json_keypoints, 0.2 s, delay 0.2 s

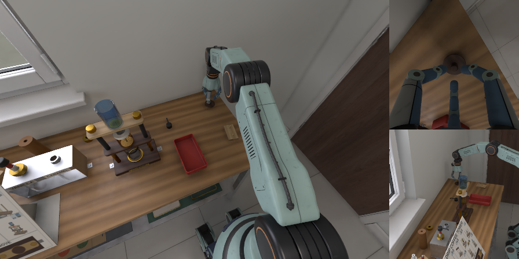R 636 -170 54, 0 0 -100, -94 -34 0, 32, tips 0 -24 147, 20 12 146, -21 12 146. Base. Camera 41 181 713, 53 -23 -81, -40 -92 0
{"arm": {"points": [636.0, -170.5, 174.1, 660.5, -161.5, 54.1, 611.4, -179.2, 54.1], "thumb": [0.0, -24.4, 146.7], "index": [20.4, 11.9, 146.3], "middle": [-20.9, 12.2, 146.3]}, "base": [0.0, 0.0, 0.000]}

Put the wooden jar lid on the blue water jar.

{"arm": {"points": [635.8, -169.9, 167.1, 660.7, -161.0, 47.1, 611.4, -178.9, 47.0], "index": [20.7, 12.2, 146.4], "middle": [-21.1, 12.4, 146.2]}}
